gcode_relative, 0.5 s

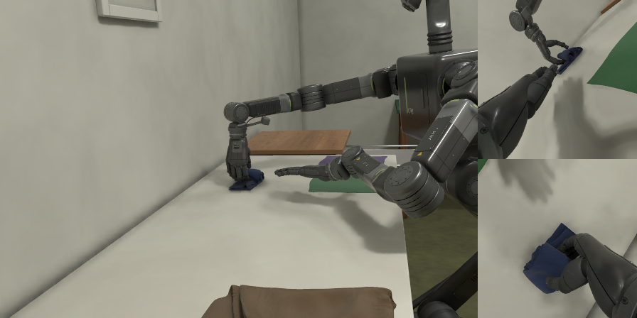R 572 -306 824, -21 -56 -80, 27 75 -60, 42, tips 15 18 125, 21 75 126, 4 75 125, -13 76 122, -28 78 109. L 420 -65 796, 41 -26 -87, -61 64 -48, 30, tips 55 -104 74, 26 -144 97, 4 -153 102, -18 -145 97, -40 -123 85. Base. Camera 670 1323 1227, -4 -98 -21, -100 6 -7

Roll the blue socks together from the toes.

T1 G91 G1 X3.4 Y9.2 Z26.1 A10.0 B-3.7 C-0.7 S75.3
T1 M100 (thumb) -0.1 -14.2 0.0
T1 M100 (index) 0.0 13.0 0.0
T1 M100 (middle) 0.0 14.0 0.1
T1 M100 (ring) 0.0 13.5 0.1
T1 M100 (little) -0.2 13.3 -2.0
